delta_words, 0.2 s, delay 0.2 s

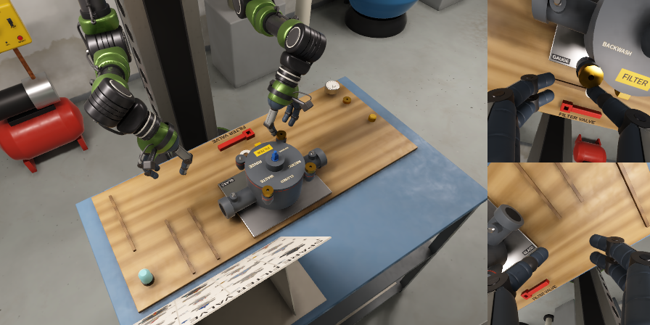R -217 714 532, 0 100 -1, -100 0 2, 50, tips 0 -34 146, 12 33 147, -12 33 146. L 71 746 701, 0 100 0, -72 0 -70, 39, tips 0 31 147, 12 -25 146, -12 -25 146. Base. Camera 903, -4 79 61, 100 5 0

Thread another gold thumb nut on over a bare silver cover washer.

R right 1 open 1t500500500i500500500m500500500 L right 33 down 1 near 11 tipaway 0 close 6t500493498i500500500m500500500 B500500500
